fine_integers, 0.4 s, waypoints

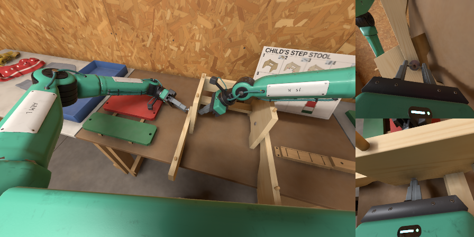R 555 -85 78, 14 60 -79, 97 -23 0, 0. L 575 1 74, -51 -84 -18, 51 -12 -85, 39. Base. Camera 132 4 537, 63 4 -77, 6 -100 0
55456,-8482,7842,-20672,-16440,-7119,0,57457,145,7401,-12193,-20714,20039,3897,0,0,0

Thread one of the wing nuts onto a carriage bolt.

55459,-8436,7834,-20664,-16433,-7124,0,57361,-247,7418,-12193,-20716,20045,2921,3,13,5
